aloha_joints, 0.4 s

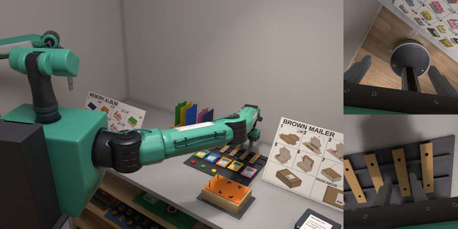R joints 89 57 -106 49 -79 76 16, 660 -651 47, 0 1 -100, -42 -91 -1, 34. L joints 135 48 -104 113 -55 97 -116, 453 211 394, 0 0 -100, 0 -100 0, 110. Torso joints 592. Base. Camera -703 -574 893, 87 20 -44, 22 -98 0
[2.351, 0.837, -1.812, 1.980, -0.964, 1.692, -2.024, 1.00, 1.545, 0.999, -1.850, 0.863, -1.376, 1.329, 0.277, 0.31, 0.592, 0.000, 0.000, 0.000]

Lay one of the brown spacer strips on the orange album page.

[2.351, 0.837, -1.812, 1.980, -0.964, 1.692, -2.024, 1.00, 1.509, 1.000, -1.847, 0.860, -1.371, 1.294, 0.273, 0.31, 0.592, 0.000, 0.000, 0.000]
